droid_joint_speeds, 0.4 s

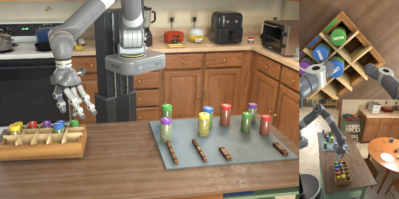R joints 35 41 -44 100 20 62 -119, 290 -517 163, 4 -1 -100, 99 13 4, 49, tips 0 -37 176, 30 121 161, 0 35 178, -30 125 157. Torso joints 886. Base. Camera 1414 -1100 660, -69 63 -35, 67 74 0

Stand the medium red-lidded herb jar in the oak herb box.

[-0.68, -0.23, -0.09, 0.43, 0.05, -0.25, 0.52, 0.68, 0.000, 0.000, 0.000, 0.000, 0.000, 0.000, 0.000, 0.000, 0.000, 0.000, 0.000, 0.000, -0.001, 0.000, 0.000, 0.000]
